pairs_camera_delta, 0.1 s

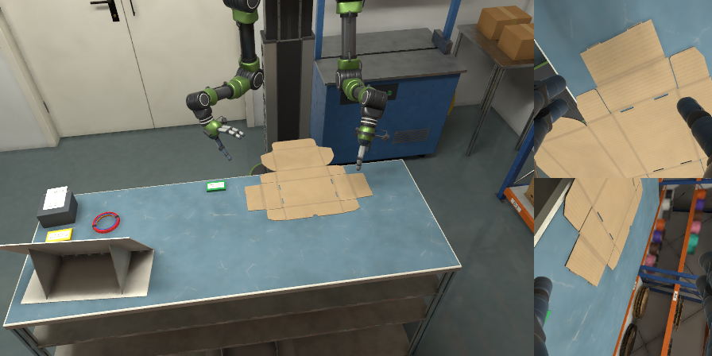R -135 -129 1732, 76 64 -10, 37 -56 -74, 126, tips 0 -75 146, 12 74 146, -12 74 146. L 376 -82 1661, 2 72 69, -37 65 -66, 100, tips 0 59 146, 12 -58 147, -12 -58 147. Base. Camera 2055, -3 -72 -69

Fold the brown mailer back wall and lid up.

R: position x=+5 y=+8 z=+21 rotation rx=+0.8 ry=+0.2 rz=-1.7 thumb thumb_x=+0 thumb_y=-1 thumb_z=+0 | L: position x=+1 y=+8 z=+8 rotation rx=+0.0 ry=+0.0 rz=+0.0 grip=+1 thumb thumb_x=+0 thumb_y=+0 thumb_z=+0 index index_x=+0 index_y=+0 index_z=+0 middle middle_x=+0 middle_y=+0 middle_z=+0 | base forward=+0 left=+0 turn_left=+0.0
